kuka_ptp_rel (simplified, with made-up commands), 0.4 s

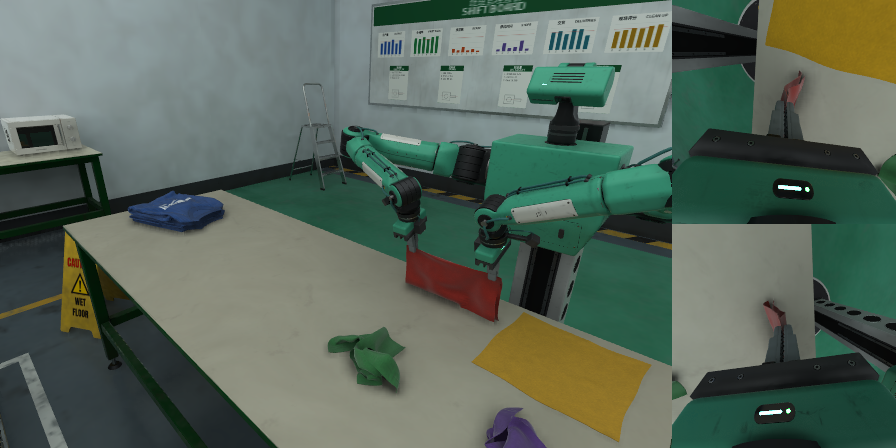R joints 109 65 -117 134 107 -86 -25, 338 -279 944, -33 0 -94, -94 0 33, 2. L joints 110 11 -113 118 121 -63 1, 338 -26 944, -33 1 -94, 94 0 -33, 2. Torso joints 607. Base. Camera 1298 297 1459, -67 -64 -37, -69 72 0

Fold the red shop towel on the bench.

R: PTP_REL {A1 -2.95, A2 -3.53, A3 -0.83, A4 -7.09, A5 1.48, A6 0.37, A7 -4.39}
R: GRIP(0.4)
L: PTP_REL {A1 -3.78, A2 0.21, A3 -1.15, A4 -6.27, A5 1.92, A6 -2.71, A7 -6.46}
L: GRIP(0.0)
